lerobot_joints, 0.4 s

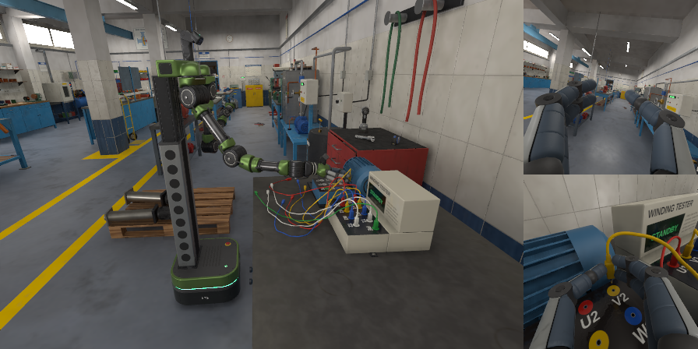R joints 32 31 61 79 -40 17, 794 -579 1069, 83 -53 -14, -54 -84 -3, 7, tips 0 -14 145, 12 10 147, -12 11 146. L joints 70 -8 136 -141 18 -134, 205 690 1329, -18 89 42, 98 15 11, 40, tips 0 29 146, 12 -28 147, -12 -28 146. Torso joints 682. Base. Camera 336 -1722 1531, 5 94 -35, 100 -7 -3
{"right_j1.pos": 31.5, "right_j2.pos": 31.4, "right_j3.pos": 61.0, "right_j4.pos": 79.0, "right_j5.pos": -39.9, "right_j6.pos": 16.7, "right_grip.pos": 6, "right_thumb_x.pos": 0.0, "right_thumb_y.pos": -13.7, "right_thumb_z.pos": 144.5, "right_index_x.pos": 11.5, "right_index_y.pos": 10.2, "right_index_z.pos": 146.8, "right_middle_x.pos": -11.5, "right_middle_y.pos": 11.3, "right_middle_z.pos": 146.3, "left_j1.pos": 70.2, "left_j2.pos": -8.2, "left_j3.pos": 136.2, "left_j4.pos": -140.6, "left_j5.pos": 18.4, "left_j6.pos": -134.5, "left_grip.pos": 32, "left_thumb_x.pos": 0.0, "left_thumb_y.pos": 29.0, "left_thumb_z.pos": 145.7, "left_index_x.pos": 11.5, "left_index_y.pos": -28.4, "left_index_z.pos": 146.7, "left_middle_x.pos": -11.5, "left_middle_y.pos": -28.1, "left_middle_z.pos": 146.2, "t1.pos": 681.8, "forward.pos": 0.0, "left.pos": 0.0, "turn_left.pos": 0.0}

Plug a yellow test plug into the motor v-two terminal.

{"right_j1.pos": 31.4, "right_j2.pos": 31.5, "right_j3.pos": 57.2, "right_j4.pos": 83.4, "right_j5.pos": -39.2, "right_j6.pos": 10.3, "right_grip.pos": 0, "right_thumb_x.pos": 0.0, "right_thumb_y.pos": 4.2, "right_thumb_z.pos": 136.6, "right_index_x.pos": 11.5, "right_index_y.pos": -5.8, "right_index_z.pos": 139.8, "right_middle_x.pos": -11.5, "right_middle_y.pos": -2.7, "right_middle_z.pos": 140.4, "left_j1.pos": 70.2, "left_j2.pos": -8.2, "left_j3.pos": 136.2, "left_j4.pos": -140.6, "left_j5.pos": 18.4, "left_j6.pos": -134.5, "left_grip.pos": 32, "left_thumb_x.pos": 0.0, "left_thumb_y.pos": 29.3, "left_thumb_z.pos": 145.4, "left_index_x.pos": 11.5, "left_index_y.pos": -28.3, "left_index_z.pos": 146.6, "left_middle_x.pos": -11.5, "left_middle_y.pos": -28.6, "left_middle_z.pos": 146.4, "t1.pos": 681.8, "forward.pos": 0.0, "left.pos": -0.1, "turn_left.pos": 0.0}
